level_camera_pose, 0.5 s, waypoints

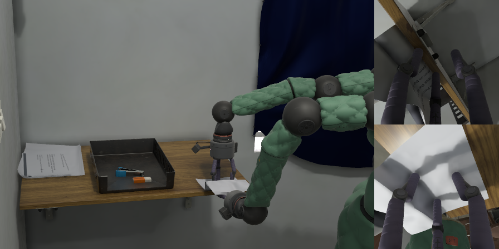R 148 725 1642, 3 99 -11, -24 11 96, 58. L 164 758 1586, -24 28 93, 7 96 -27, 49. Camera 1591, 1 30 95, 100 -4 0
R537681660503599489476511596058 L541690647476528593507596473049

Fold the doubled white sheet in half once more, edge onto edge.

R537681662506598479476522594068 L541692646477535591509594466063
